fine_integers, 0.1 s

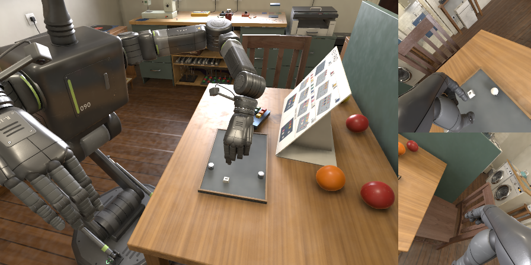R 410 -294 289, 0 0 -100, 100 0 0, 96, tips 15 -12 123, 21 106 124, 4 106 125, -13 107 122, -28 104 102. L 510 114 67, -1 0 -100, -15 99 0, 12, tips 15 -27 125, 15 -66 126, 6 -43 74, -9 -40 66, -21 -39 59. Camera 704 -387 560, -42 68 -60, 87 50 -4
41010,-29406,28890,-22211,-22198,16,9600,1493,-1202,12307,2112,10564,12424,394,10632,12533,-1255,10667,12163,-2814,10435,10223,50958,11380,6687,2332,-31237,-26,1247,1516,-2714,12456,1547,-6578,12559,580,-4343,7430,-950,-4000,6571,-2149,-3887,5906

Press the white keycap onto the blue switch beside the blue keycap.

41009,-29431,28869,-22211,-22202,22,9600,1492,-1200,12307,2112,10562,12425,393,10631,12533,-1256,10666,12164,-2815,10434,10224,51695,7150,5474,2886,-31293,36,1274,1533,-2680,12467,1528,-6601,12558,567,-4338,7434,-954,-3931,6524,-2134,-3886,5909
